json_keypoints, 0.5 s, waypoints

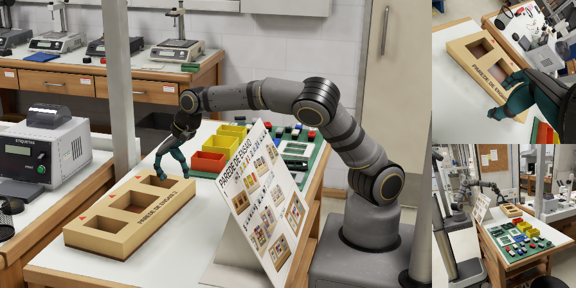R 560 40 158, -23 1 -97, 97 -6 -23, 56, tips 12 5 105, 18 74 105, 4 73 105. Base. Camera 12 1274 793, 31 -87 -38, -94 -33 0
{"arm": {"points": [587.2, 38.9, 274.4, 522.9, 42.0, 166.2, 597.1, 37.2, 148.8], "thumb": [12.2, 4.6, 104.8], "index": [18.1, 73.8, 105.2], "middle": [3.6, 73.5, 105.2]}, "base": [0.0, 0.0, 0.000]}

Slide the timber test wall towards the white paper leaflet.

{"arm": {"points": [636.2, 34.8, 196.3, 578.2, 40.1, 84.6, 653.4, 33.4, 71.5], "index": [18.1, 73.9, 105.2], "middle": [3.6, 73.8, 105.2]}}
